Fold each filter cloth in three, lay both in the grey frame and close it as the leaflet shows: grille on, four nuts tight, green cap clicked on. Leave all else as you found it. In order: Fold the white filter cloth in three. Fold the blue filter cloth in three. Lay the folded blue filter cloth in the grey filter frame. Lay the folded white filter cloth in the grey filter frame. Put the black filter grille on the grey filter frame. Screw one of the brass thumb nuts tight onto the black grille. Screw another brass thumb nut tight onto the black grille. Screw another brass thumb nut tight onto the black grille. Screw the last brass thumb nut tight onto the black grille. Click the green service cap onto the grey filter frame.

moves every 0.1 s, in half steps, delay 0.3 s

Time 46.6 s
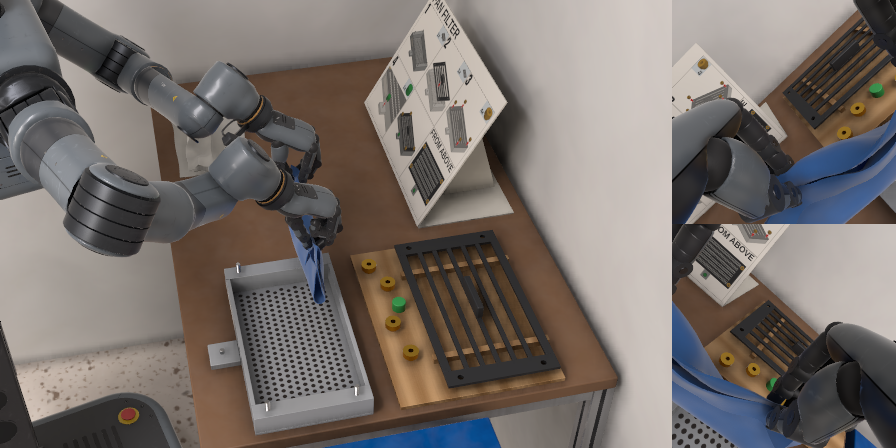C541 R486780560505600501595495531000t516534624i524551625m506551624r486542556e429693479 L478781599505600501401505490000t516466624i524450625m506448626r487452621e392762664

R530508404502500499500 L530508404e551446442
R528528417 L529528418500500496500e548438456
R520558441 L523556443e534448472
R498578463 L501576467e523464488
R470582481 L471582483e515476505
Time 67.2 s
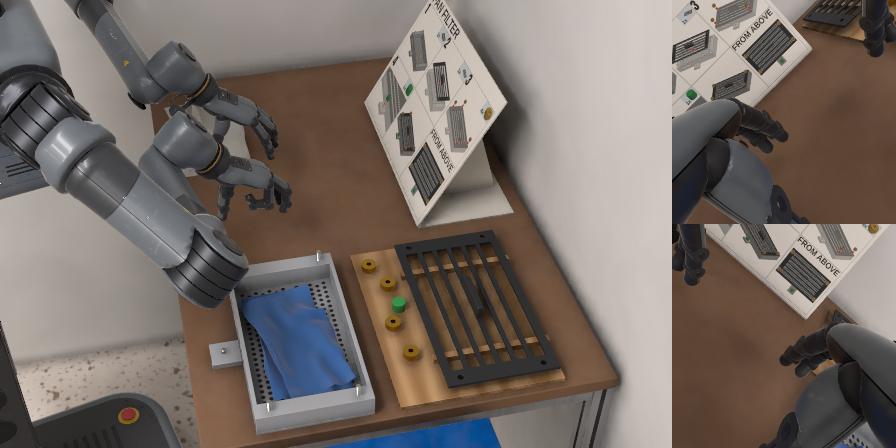C541 R456800604502600501596498528092t517493623i529601625m506601625r487540567e449744508 L448800646503600500400503493092t517507624i529400624m506399625r483399621e359736708

Le466570453
Le466570446
Le472560447
hold
hold
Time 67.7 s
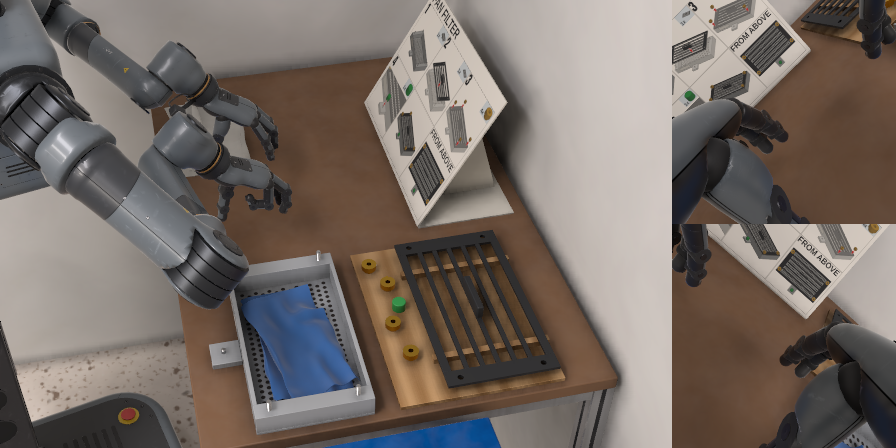C541 R456800604502600501596498528092t517493623i529601625m506601625r487540567e449744508 L448800646503600500400503493092t517507624i529400624m506399625r483399621e349755698

hold
R487500525t500503500i500498500m500498500 L489500523t500499500i500504500m500502500r500503500
R473500552t500509500i499492500m500493500 L474500549t500493500i499509500m500508500r501509500
R462498575t500513500i499489500m500488500 L460500576t500488500i499513500m500512500r501513500
R454498592t500512500i499489500m500488500e508544603 L452500593t500489500i499513500m500512500r501513500
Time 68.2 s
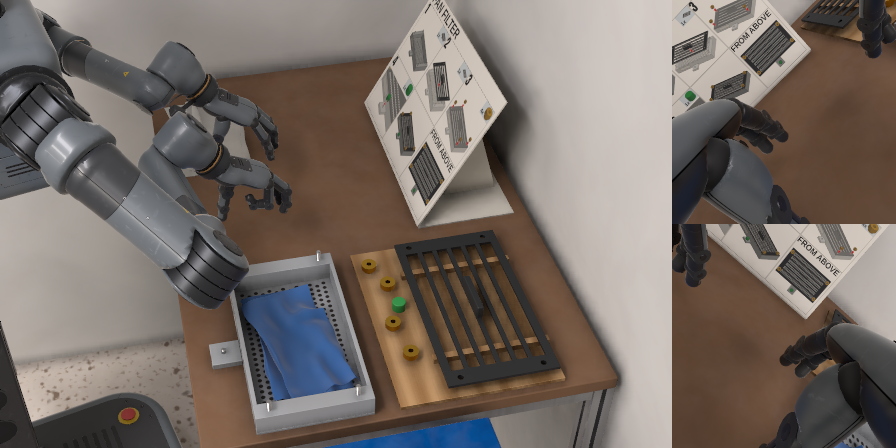C541 R456799604502600501596498528092t517493623i529601625m506601625r487540567e449744508 L448800646503600500400503492092t517507624i529400624m506399625r483399621e345762692

R446500606t500512500i499489500m500488500e502540621 L448500605t500490500i499513500m500512500r501512500
R442500616501498497500t500511500i499489500m500488500e491538633 L443500613t500489500i499506500m500512500r501511500
R441498617t500505500i499490500m500495500e479530633 L441500617t500490500i500505500m500505500r500505500
R439498618t500503500i500496500m500495500e471520631 L441500617t500497500i500504500m500505500r500504500
R441502617t500498500m500499500e462510625 L441504614t500498500
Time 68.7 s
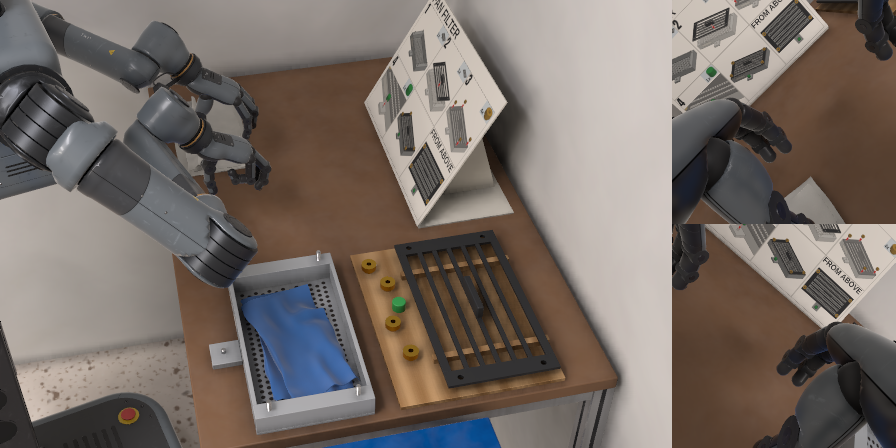C541 R446799625502600501596498527062t517508624i527587625m506587625r487540567e450755531 L438800667503600500400503493062t517494624i527417625m506414625r484415621e328749700

R442512611t500503499i500498499m500497499r500500499e454502616 L444514610t500501500i500501500m500501500
R453534591t500501500i500499500m500498500r500499500e455500587 L455534591499500498500t500494499i500503500m500501500
R465554569t500503500i500498500m500498500r500499500e457502560 L465554569t500500499i500500501
R478558544t500508499i500495499m500495499r500500498e466506536 L476560545t500494500i500503500m500503500
R487550525503500501500t499501500i500500499m500499500r500501500e477506519 L488550526t499500500i500499500m500501500
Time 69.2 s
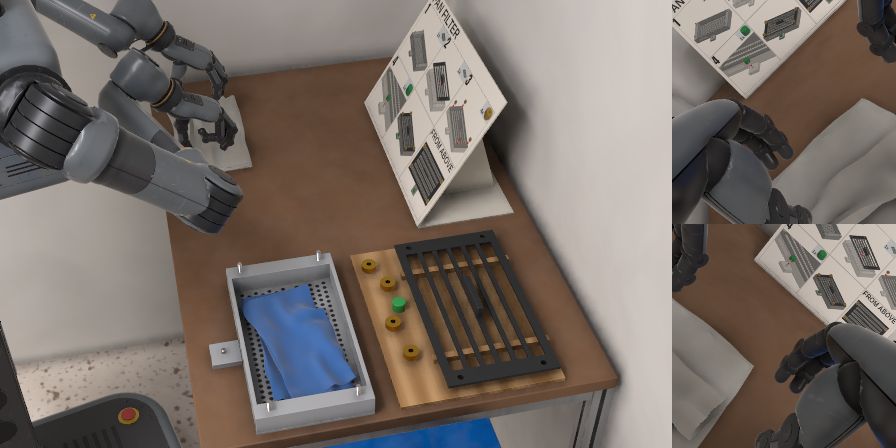C541 R429801657503600500596497528048t517514624i526578625m506579625r487540566e441760566 L421801698504600500400504493047t517486624i526423625m506422625r485423621e312721705

R495532510i500502500m500501500 L493528511t500500501
L497508502t500502500m500499500
Rr500500501
Rt500499500 L502500499
hold
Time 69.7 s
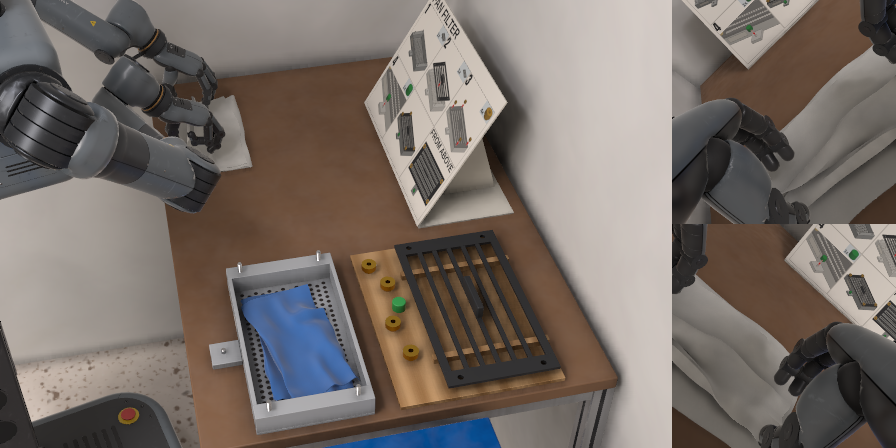C541 R423813668503600500596497528041t517518623i526576624m506576624r487541566e432760577 L416814710504600500400504493042t517483624i526424625m506424625r485423621e311723704

Le495508496
Le487526487
Le480540479
L501500497e479552473
Le480560468
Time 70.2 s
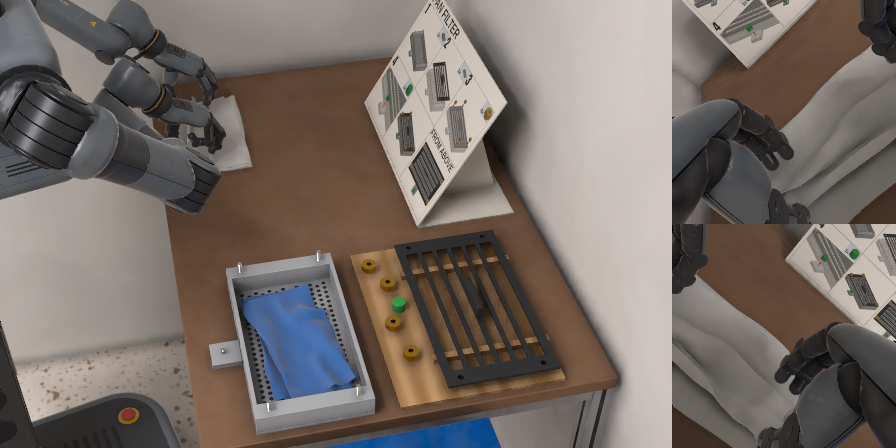C541 R423813668503600501596497528044t516517623i526577624m506577624r487541567e432760576 L416814710504600500400504493044t517484624i526423625m506423625r485423621e311724704

Le480564461
L502498499e486568455
Le490570450
Le497572446
Le500554458
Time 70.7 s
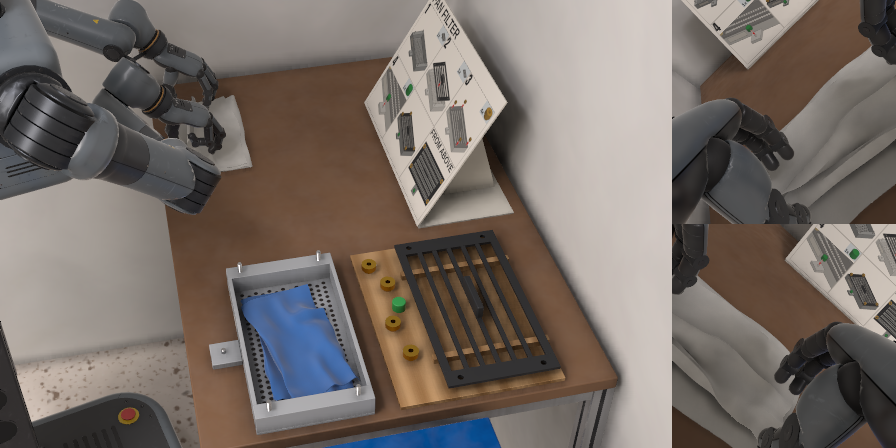C541 R423813668503600501596497528044t516516623i526577624m506577624r487541567e432761576 L416814710504600500400504493044t517484624i526423625m506423625r485423621e306738696

hold
hold
hold
R500508500 L500508500
R502524499 L497524499
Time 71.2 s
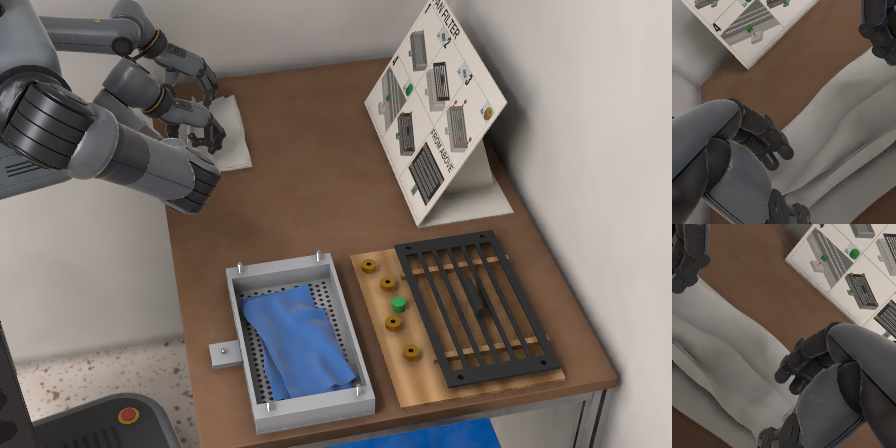C541 R423813668503600501596497528044t516516623i526577624m506577624r487541567e432761576 L416814710504600500400504492044t517484624i526423625m506423625r485423621e305752685

R503536501 L497536499
R501536502 L500536500
R500528500 L500528500
R499516498 L500518500
R500512500 L497516499t500499500
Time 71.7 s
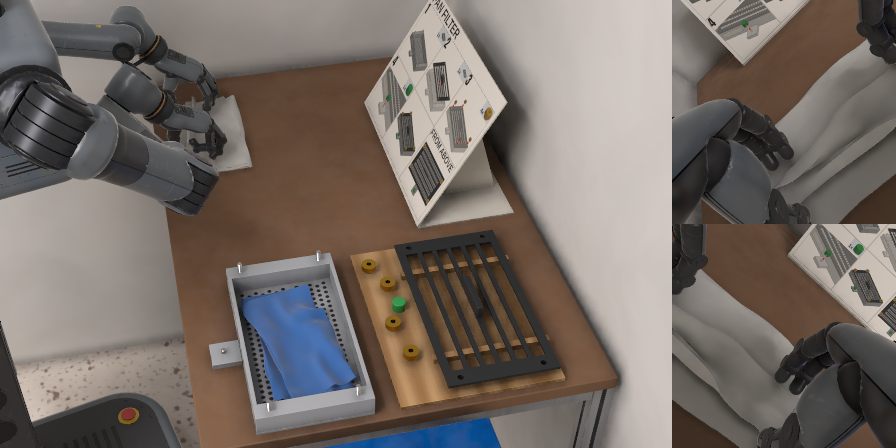C541 R424818668503600501596497528044t516516623i526577624m506577624r487541567e431761576 L415818710504600500400504492044t517484624i526423625m506423625r485423621e305753685

L498512501500500500500
L498510501t501499501
Rm500500501
Lt502499501
Rt501499501 Lt502499500
